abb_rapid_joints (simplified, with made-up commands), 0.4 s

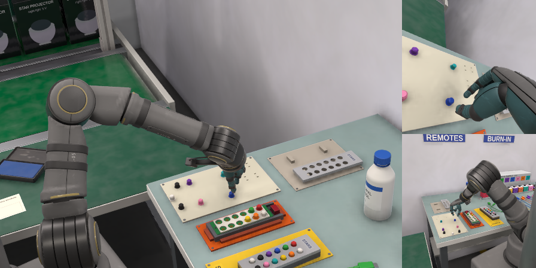R joints 114 -41 103 117 91 58 -97, 488 90 39, 1 1 -100, 77 64 2, 9, tips 12 24 105, 13 54 106, 6 37 62. Torso joints 495. Base. Camera -159 -921 965, 41 73 -55, 84 -53 -8
MoveAbsJ [114.1,-40.7,102.9,117.3,90.6,58.1,-96.6], v10, fine, tool0;
g_MoveTo 8.6;
Set_thumb [12.2,24.2,104.7];
Set_index [12.6,54.1,105.6];
Set_middle [5.8,36.7,62.2];
Set_torso [495.1];
Set_base [0.0,0.0,0.0];

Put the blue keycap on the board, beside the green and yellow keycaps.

MoveAbsJ [113.7,-41.0,104.1,118.4,92.1,57.2,-97.9], v20, fine, tool0;
g_MoveTo 8.5;
Set_thumb [12.4,24.0,104.7];
Set_index [12.3,54.5,105.5];
Set_middle [5.8,36.8,62.4];
Set_base [0.1,0.0,0.0];
